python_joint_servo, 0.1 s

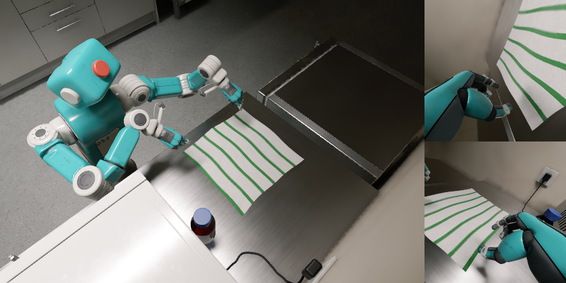R joints 96 -2 -74 112 -132 86 -70, 281 167 1025, -2 54 -84, 99 15 7, 20, tips 10 10 82, 10 51 82, 4 29 49, -7 26 44, -14 26 40. L joints 7 57 50 118 56 -99 -10, 284 397 1005, 14 28 -95, -99 -1 -14, 20, tips 10 -10 82, 10 -52 83, 4 -29 49, -7 -26 44, -14 -26 39. Torso joints 317. Camera 735 -118 1798, -42 37 -83, 67 74 -1
right.servo_j([1.679, -0.033, -1.285, 1.947, -2.298, 1.504, -1.217])
right.gripper.move(0.020)
right.move_thumb(0.010, 0.010, 0.082)
right.move_index(0.010, 0.051, 0.082)
right.move_middle(0.004, 0.029, 0.049)
right.move_ring(-0.007, 0.026, 0.044)
right.move_little(-0.014, 0.026, 0.040)
left.servo_j([0.121, 1.003, 0.864, 2.051, 0.985, -1.735, -0.182])
left.gripper.move(0.020)
left.move_thumb(0.010, -0.010, 0.082)
left.move_index(0.010, -0.052, 0.083)
left.move_middle(0.004, -0.029, 0.049)
left.move_ring(-0.007, -0.026, 0.044)
left.move_little(-0.014, -0.026, 0.039)
torso.move(0.317)

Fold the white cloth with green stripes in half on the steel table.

right.servo_j([1.741, -0.103, -1.421, 1.859, -2.284, 1.423, -1.124])
right.gripper.move(0.019)
right.move_thumb(0.010, 0.011, 0.082)
right.move_index(0.010, 0.051, 0.083)
right.move_middle(0.004, 0.029, 0.050)
left.servo_j([0.044, 0.982, 0.867, 2.084, 0.923, -1.701, -0.312])
left.move_thumb(0.009, -0.010, 0.082)
left.move_middle(0.004, -0.029, 0.050)
left.move_ring(-0.007, -0.027, 0.044)
torso.move(0.313)
